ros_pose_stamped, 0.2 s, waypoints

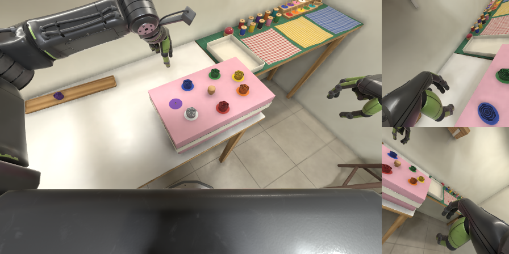R 343 -419 218, 26 1 -96, 93 25 26, 43, tips 15 18 124, 24 76 125, 6 76 125, -10 40 66, -21 39 59. L 551 79 205, 0 -8 -100, -100 -5 0, 35, tips 15 -22 124, 24 -72 125, 6 -72 126, -10 -40 66, -22 -39 60. Base. Head 0 62. Camera 86 -2 567, 47 0 -88, 0 -100 0
right_pose: {position: {x: 0.3426, y: -0.4191, z: 0.2181}, orientation: {x: 0.604, y: 0.786, z: 0.086, w: 0.102}}
right_gripper: {position: 0.0430}
right_thumb: {thumb_x: 0.0147, thumb_y: 0.0180, thumb_z: 0.1238}
right_index: {index_x: 0.0240, index_y: 0.0760, index_z: 0.1250}
right_middle: {middle_x: 0.0061, middle_y: 0.0760, middle_z: 0.1250}
right_ring: {ring_x: -0.0100, ring_y: 0.0404, ring_z: 0.0661}
right_little: {little_x: -0.0211, little_y: 0.0395, little_z: 0.0593}
left_pose: {position: {x: 0.5509, y: 0.0791, z: 0.2051}, orientation: {x: 0.723, y: -0.690, z: 0.026, w: 0.028}}
left_gripper: {position: 0.0347}
left_thumb: {thumb_x: 0.0154, thumb_y: -0.0224, thumb_z: 0.1241}
left_index: {index_x: 0.0237, index_y: -0.0720, index_z: 0.1253}
left_middle: {middle_x: 0.0062, middle_y: -0.0722, middle_z: 0.1258}
left_ring: {ring_x: -0.0099, ring_y: -0.0400, ring_z: 0.0663}
left_little: {little_x: -0.0215, little_y: -0.0391, little_z: 0.0598}
base: {forward: 0.0000, left: 0.0000, turn_left: 0.000}
head: {pan: -0.002, tilt: 1.080}

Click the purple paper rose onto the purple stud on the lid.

right_pose: {position: {x: 0.3426, y: -0.4191, z: 0.2181}, orientation: {x: 0.604, y: 0.785, z: 0.086, w: 0.101}}
right_gripper: {position: 0.0433}
right_thumb: {thumb_x: 0.0148, thumb_y: 0.0177, thumb_z: 0.1238}
right_index: {index_x: 0.0240, index_y: 0.0761, index_z: 0.1250}
right_middle: {middle_x: 0.0060, middle_y: 0.0760, middle_z: 0.1250}
right_ring: {ring_x: -0.0101, ring_y: 0.0404, ring_z: 0.0662}
right_little: {little_x: -0.0208, little_y: 0.0395, little_z: 0.0593}
left_pose: {position: {x: 0.5489, y: 0.1273, z: 0.2041}, orientation: {x: 0.767, y: -0.641, z: 0.024, w: 0.029}}
left_gripper: {position: 0.0355}
left_thumb: {thumb_x: 0.0153, thumb_y: -0.0215, thumb_z: 0.1241}
left_index: {index_x: 0.0239, index_y: -0.0719, index_z: 0.1253}
left_middle: {middle_x: 0.0061, middle_y: -0.0722, middle_z: 0.1260}
left_ring: {ring_x: -0.0100, ring_y: -0.0401, ring_z: 0.0667}
left_little: {little_x: -0.0213, little_y: -0.0391, little_z: 0.0601}
base: {forward: 0.0001, left: -0.0001, turn_left: 0.000}
